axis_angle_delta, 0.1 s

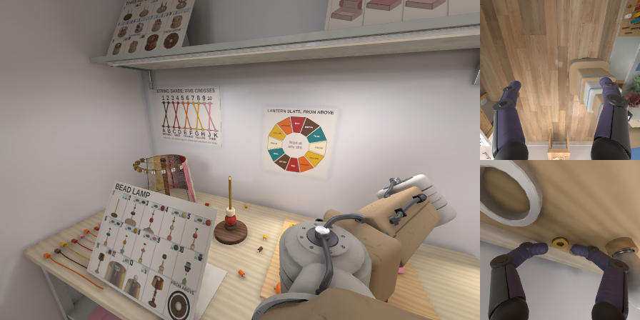R -172 -827 13, 21 -37 -91, 87 49 0, 34, tips 0 -26 130, 0 24 130. L 435 362 254, 0 0 -100, 0 -100 0, 126, tips 0 75 146, 0 -74 147. Base. Head -69 19. Camera 58 -89 550, 34 -88 -33, -93 -36 0

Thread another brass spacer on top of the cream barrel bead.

right position: -0.1 0.0 -0.5; rotation: 0.19 0.78 -0.59 0.1; gripper: 3.0; thumb: 0.0 0.1 -0.1; index: 0.0 -0.4 -0.1
left position: 0.0 0.0 0.0
base: 0.0 0.0 0.0
head: 0.0 0.2
